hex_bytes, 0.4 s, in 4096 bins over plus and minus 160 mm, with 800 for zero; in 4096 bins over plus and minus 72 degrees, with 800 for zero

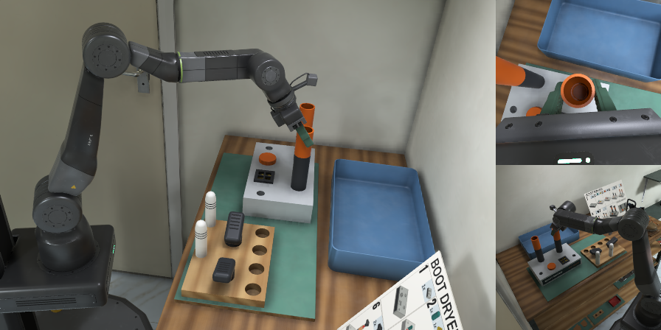R 183 632 1103, 53 84 10, 18 0 -98, 43. Base. Camera 1673, 3 55 83, 100 -5 0

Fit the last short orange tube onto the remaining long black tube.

7FB80780F8008008007B0800800800
